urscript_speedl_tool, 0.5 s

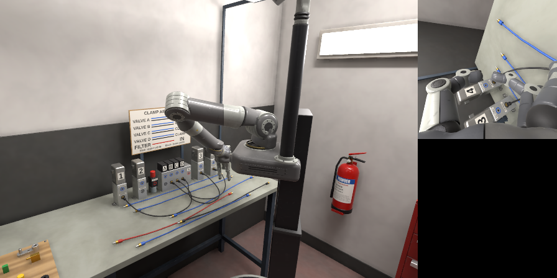R 134 541 1464, 34 55 76, -17 83 -53, 17, tips 0 -21 158, 30 124 157, 0 19 160, -30 122 160. Base. Camera 720, 1 27 96, 100 -2 0

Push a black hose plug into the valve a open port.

speedl(in_tool([0.050, 0.201, -0.119, -0.48, 0.46, 1.28]), a=5)
rq_move(227)
set_thumb([0.000, 0.000, 0.000])
set_index([0.000, 0.000, 0.000])
set_middle([0.000, 0.000, 0.000])
set_ring([0.000, 0.000, 0.000])
set_base([0.000, 0.000, 0.000])
